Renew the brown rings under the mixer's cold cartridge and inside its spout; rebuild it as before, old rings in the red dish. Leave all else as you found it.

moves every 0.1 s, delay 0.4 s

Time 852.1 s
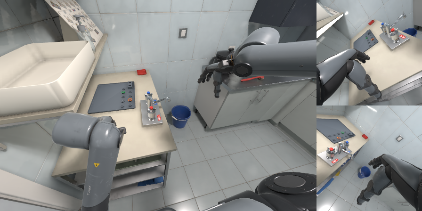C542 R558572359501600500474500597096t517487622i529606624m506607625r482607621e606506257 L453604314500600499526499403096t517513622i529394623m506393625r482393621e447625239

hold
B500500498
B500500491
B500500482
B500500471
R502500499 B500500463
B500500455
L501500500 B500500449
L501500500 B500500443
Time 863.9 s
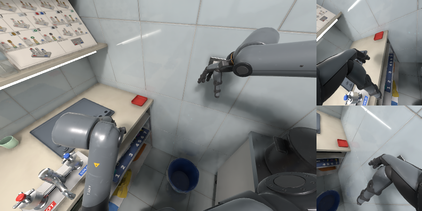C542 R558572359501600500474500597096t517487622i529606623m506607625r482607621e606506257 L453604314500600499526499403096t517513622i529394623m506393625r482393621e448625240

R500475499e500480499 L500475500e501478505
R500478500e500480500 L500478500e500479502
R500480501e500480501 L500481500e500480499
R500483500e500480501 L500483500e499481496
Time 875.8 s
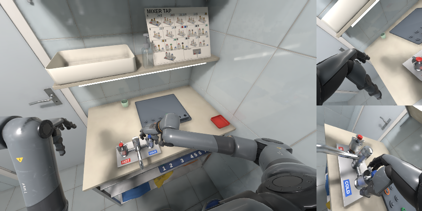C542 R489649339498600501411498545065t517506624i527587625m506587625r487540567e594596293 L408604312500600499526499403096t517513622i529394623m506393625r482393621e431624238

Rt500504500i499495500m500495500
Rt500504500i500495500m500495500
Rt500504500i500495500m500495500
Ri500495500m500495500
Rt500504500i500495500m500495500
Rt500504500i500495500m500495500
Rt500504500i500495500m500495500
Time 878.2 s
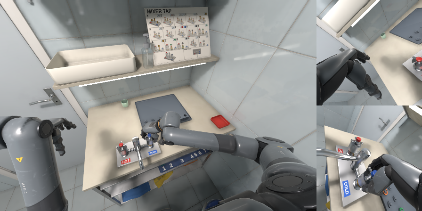C542 R489646339498600501411498545042t516516624i526574625m506575625r487542557e595595294 L408604312500600499526499403096t517513622i529394623m506393625r482393621e431624238

hold
R500502500
R500504500
R500505500
R500504500
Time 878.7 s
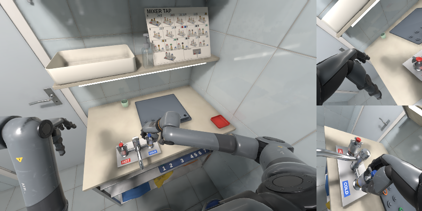C542 R489646339498600501411498545042t516516624i526574625m506575625r487542557e595595294 L408604312500600499526499403096t517513622i529394623m506393625r482393621e430624238

R500502500t507545483r500501500
R500501500
R500502500
R500503500
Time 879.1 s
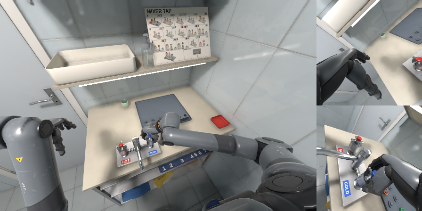C542 R489648339498600501411498545042t516516624i526574625m506575625r487542557e594595294 L408604312500600499526499403096t517513622i529394623m506393625r482393621e430624238

R500502500
R500501500
R500501500
hold
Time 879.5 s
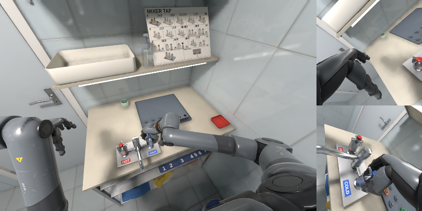C542 R489649339498600501411498545042t517516624i526574625m506575625r486543557e594596293 L408604312500600499526499403096t517513622i529394623m506393625r482393621e430624238

hold
Rt504535491i499482496m500482494
Rt501512498i499494499m500494498
Rt500499500i500501500m500501500
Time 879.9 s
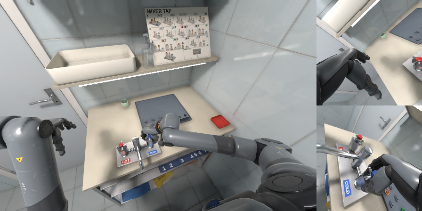C542 R489649339498600501411498545042t517516624i526574625m506575625r486543557e594596293 L408604312500600499526499403096t517513622i529394623m506393625r482393621e430624238

Rt500499500i500501500
Rt500499500i500502500m500502500
Rt500499500i500502500m500502500
Rt500496500i501505500m500505500r500499501
Rt500492500i501509500m500510500r500499505
Rt500494500m500508500r500497507
Rt500498500r500498507
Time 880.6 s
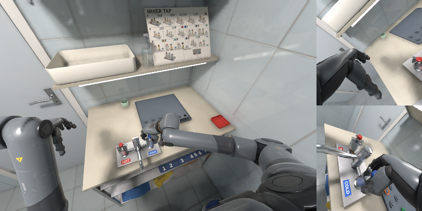C542 R489649339498600501411498545048t517512624i526577625m506577625r486543557e594596293 L408604312500600499526499403096t517513622i529394623m506393625r482393621e430624238

R500499499r500499505
R500493499
R500487500
R500484500t500501500
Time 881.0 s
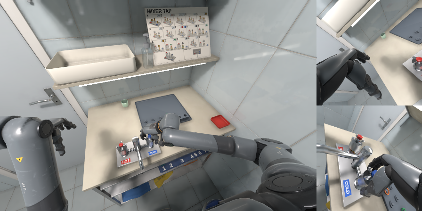C542 R489649339498600501411498545063t517506624i527586625m506586625r487540564e594596293 L408604312500600499526499403096t517513622i529394623m506393625r482393621e430624238

R500484500
R501487500
R501489499501500501500
R500492500
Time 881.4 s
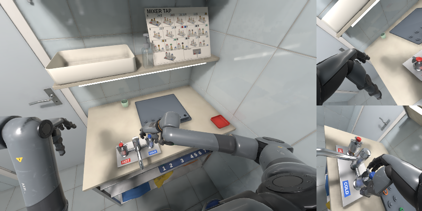C542 R489645339498600501411498545063t517507624i527586625m506586625r487540566e595594294 L408604312500600499526499403096t517513622i529394623m506393625r482393621e430624238

R500495500
hold
hold
hold
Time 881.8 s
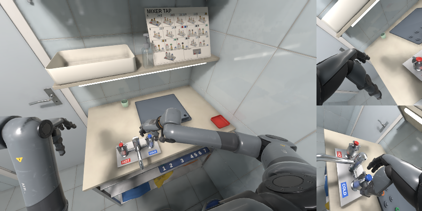C542 R489640339497600502411496545062t517507624i527586625m506586625r487540566e596593295 L408604312500600499526499403096t517513622i529394623m506393625r482393621e430624238

Rt500505500i500496500m500495500
hold
Ri500496500m500495500
Rt500504500i500496500m500494500
Rt500504500i500495500m500494500
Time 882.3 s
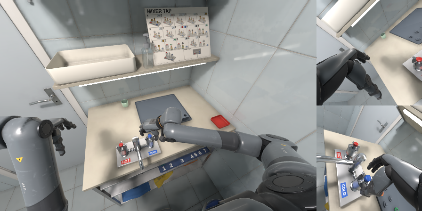C542 R489639339497600502411496545060t517508624i527585625m506585625r487540566e596593295 L408604312500600499526499403096t517513622i529394623m506393625r482393621e430624238

Ri500495500m500494500
Rt499504500i499494500m500494500
Rt499504500i499494500m500494500
Rt500504500i499494500m500494500
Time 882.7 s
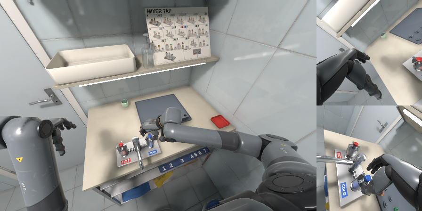C542 R489639339497600502411496545048t517514624i526579625m506578625r487540566e596593295 L408604312500600499526499403096t517513622i529394623m506393625r482393621e430624238

Rt500504500i499494500m500494500
Rt500505500i499493500m500494500
Rt500505500i499493500m500494500
Rt500505500i499493500m500494500
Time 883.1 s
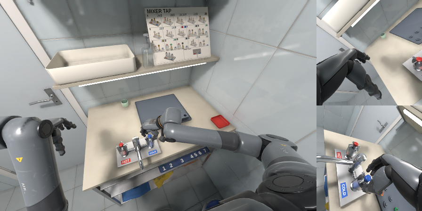C542 R489639339497600502411496545036t517518624i526572625m506570625r487540566e596593295 L408604312500600499526499403096t517513622i529394623m506393625r482393621e430624238

Rt500505500i499493500m500494500
Rt500505500i499493500m500494500
Rt500505499i499493499m500494499
Rt500506500i500498499m500499499
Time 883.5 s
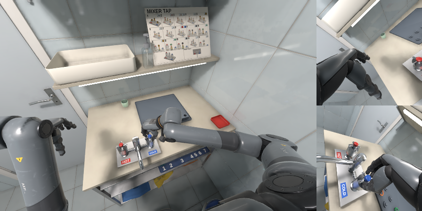C542 R489639339497600502411496545023t517524624i525563625m506563625r487540566e596593295 L408604312500600499526499403096t517513622i529394623m506393625r482393621e430624238

Rt500504499i500496498m500497498
Rt501509498i499494498m500495498r500500498
Rt502513496i499491497m500492497r500500497
R500499500t501513496
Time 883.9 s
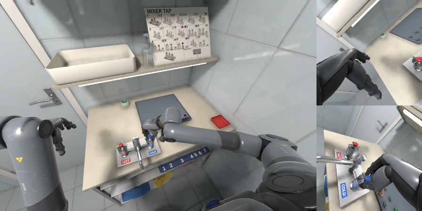C542 R489639339497600502411496545014t517528624i525559625m506558625r487540566e596593295 L408604312500600499526499403096t517513622i529394623m506393625r482393621e431624238

R501497500i499491497r500500497
R501495500r500500497
R500493500
R501490500t502513497r500500497
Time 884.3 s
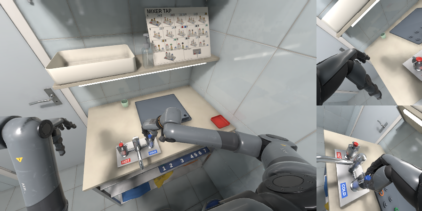C542 R489639339497600502411496545012t517529623i524558625m506558625r487540564e596593295 L408604312500600499526499403096t517513622i529394623m506393625r482393621e431624238

R504488501
R512488504
R522490508i499493498r500501498
R533494512
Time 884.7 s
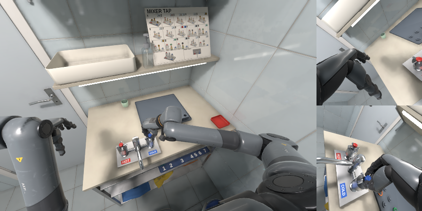C542 R490636339497600502411496545012t516529623i524557625m506557625r487540560e596591295 L408604312500600499526499403096t517513622i529394623m506393625r482393621e430624238

R541497514e527469488
R542507515r500501499e524472486
R537522514
R530536512
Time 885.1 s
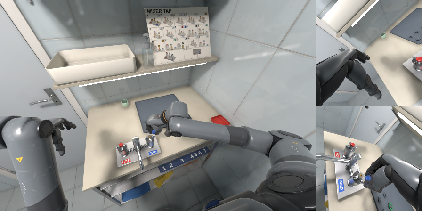C542 R499632342497600502411496545012t516529623i524557625m506557625r487541558e603584293 L408604312500600499526499403096t517513622i529394623m506393625r482393621e431624238

R523543509
R519543507500500500500
R516540506
R513534505
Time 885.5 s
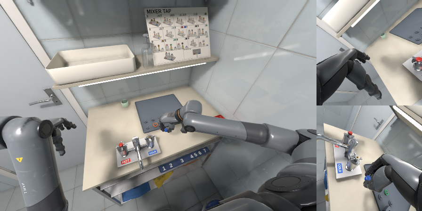C542 R515641348497600502411496545012t516529624i524557625m506557625r487542557e611577287 L408604312500600499526499403096t517513622i529394623m506393625r482393621e430624238

R509528503
R506519502
hold
R500501500
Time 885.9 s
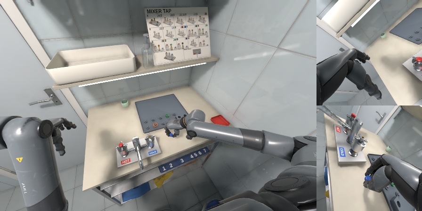C542 R522658351497600502411496545012t516529624i524557625m506557625r487542557e610582285 L408604312500600499526499403096t517513622i529394623m506393625r482393621e430624238

hold
hold
R500504501
R500508501
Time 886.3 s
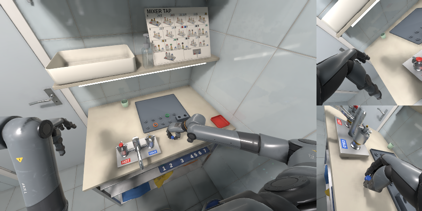C542 R524663351497600502411496545012t516529624i524557625m506557625r487542557e609584285 L408604312500600499526499403096t517513622i529394623m506393625r482393621e430624238

R500508500
R500507500
R500506499
R500504499
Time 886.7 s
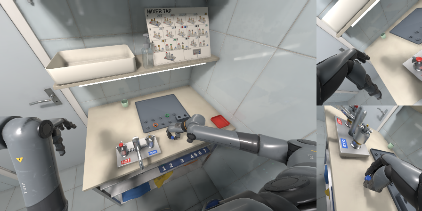C542 R524665351497600502411496545012t516529624i524557625m506557625r487542557e608585285 L408604312500600499526499403096t517513622i529394623m506393625r482393621e430624238

R500503500
R500502501
R500502500
hold
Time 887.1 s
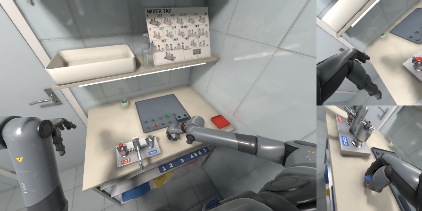C542 R524667351497600502411496545012t516529624i524557625m506557625r487542557e608586285 L408604312500600499526499403096t517513622i529394623m506393625r482393621e430624238

hold
Rt501507499i500496499m500497499
Rt501500500i500500501m500499500
Rt500499500i500501500m500501500
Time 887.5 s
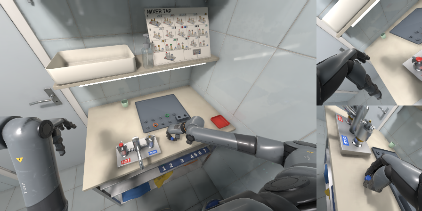C542 R524668351497600502411496545012t516529624i524557625m506557625r487542557e608587285 L408604312500600499526499403096t517513622i529394623m506393625r482393621e430624238

Rt500498500i500501500m500501500
Rt500498500i500502499m500502499
Rt500497500i500503499m500503499
Rt500491500i501513499m500512499r500499504
Rt500483500i502517500m500517500r500498506
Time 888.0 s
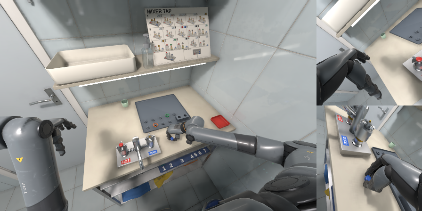C542 R524667351497600502411496545015t516527624i525559626m506559625r487542557e608587285 L408604312500600499526499403096t517513622i529394623m506393625r482393621e431624238

Rt501476499i502518500m500518500r500498506
Rt501478499m500511500r500499505
Rt501483499i500505500r500500504
Rt500490499i500501500
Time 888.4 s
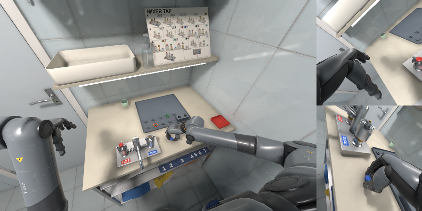C542 R524668351497600502411496545026t517524623i525567625m506567624r487541559e608587285 L408604312500600499526499403096t517513622i529394623m506393625r482393621e431624238

Rt500496500
Rt499500500r500500501
Rt500503500
Rt500505500
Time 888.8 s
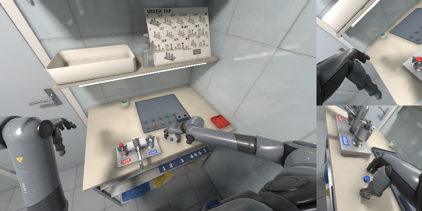C542 R524668351497600502411496545064t518501623i527581625m506581625r487540565e608587285 L408604312500600499526499403096t517513622i529394623m506393625r482393621e431624238

Rt500506501
Rt499507501
Rt499507501
Rt499508500
Rt500508500
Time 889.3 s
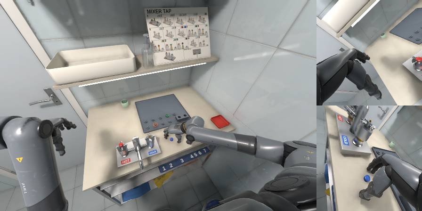C542 R524668351497600502411497545063t517502623i527581625m506581625r487540567e608587285 L408604312500600499526499403096t517513622i529394623m506393625r482393621e430624238

R500502501500500501500t500508500
hold
Rt501506500
R500497500
R500488500
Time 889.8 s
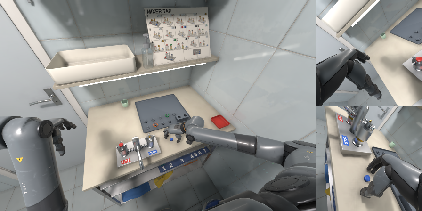C542 R524668351497600502411497545058t516507623i527581625m506581625r487540567e608587285 L408604312500600499526499403096t517513622i529394623m506393625r482393621e430624238

R498477499t500500501
R493470497
R489464496t500500501
R484458494t500501500
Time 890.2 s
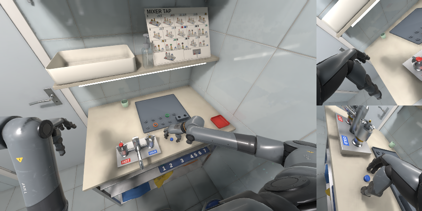C542 R524666351497600502411497545053t517512623i527581625m506581625r487540567e608585285 L408604312500600499526499403096t517513622i529394623m506393625r482393621e430624238

R480453493
R478451492
R472458491500500499500
R463471488
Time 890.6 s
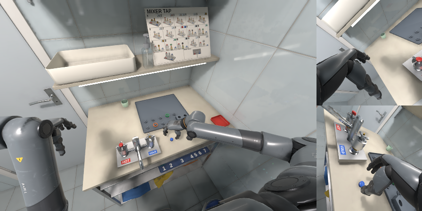C542 R521652350497600502411496545053t517512624i527581625m506581625r487540567e610580286 L408604312500600499526499403096t517513622i529394623m506393625r482393621e430624238

R457485485
R456497486
R461505487
R470509490
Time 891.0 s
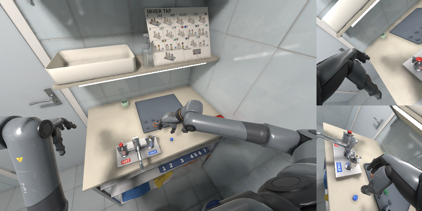C542 R509633347497600502411497545052t517513624i527581625m506581625r487540567e607579291 L408604312500600499526499403096t517513622i529394623m506393625r482393621e430624238

R481508493
hold
R499500499
hold
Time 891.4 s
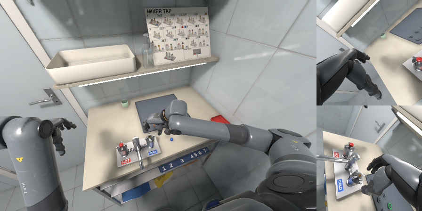C542 R491633341498600502411497545052t517513624i527581625m506581625r487540567e597589297 L408604312500600499526499403096t517513622i529394623m506393625r482393621e431624238

hold
R500507500499500500500
R500513500
R500515500
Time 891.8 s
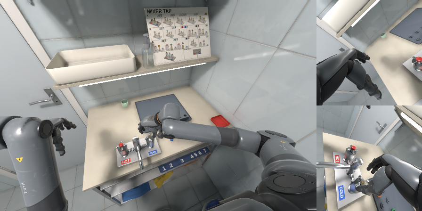C542 R488634340497600502411497545052t517513624i527581625m506581625r487540567e595591297 L408604312500600499526499403096t517513622i529394623m506393625r482393621e430624238

R500513500
R501511500
R500509500
R500507500
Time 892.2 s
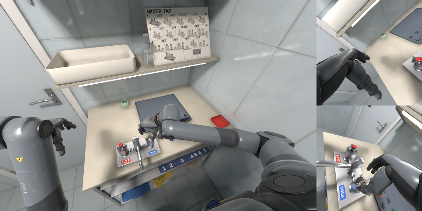C542 R488638339497600501411497545052t517513624i527581625m506581625r487540567e595592296 L408604312500600499526499403096t517513622i529394623m506393625r482393621e431624238

R500505500
hold
hold
hold
